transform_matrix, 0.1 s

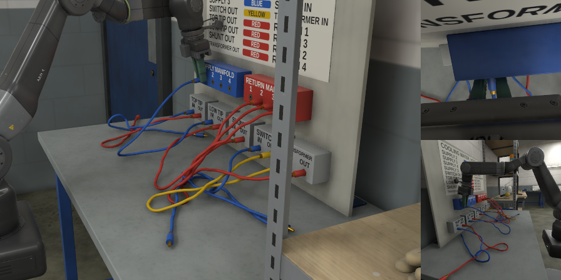R 714 199 211, 22 1 -98, -2 -100 -1, 14. Base. Camera 60 -1128 498, 44 84 -31, 89 -46 1
matrix: 0.976 -0.016 0.217 0.714 -0.018 -1.000 0.008 0.199 0.217 -0.012 -0.976 0.211; gripper: 0.014
base: 0.000 0.000 0.000

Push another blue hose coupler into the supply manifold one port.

matrix: 0.976 -0.024 0.218 0.717 -0.024 -1.000 -0.003 0.197 0.218 -0.002 -0.976 0.208; gripper: 0.000
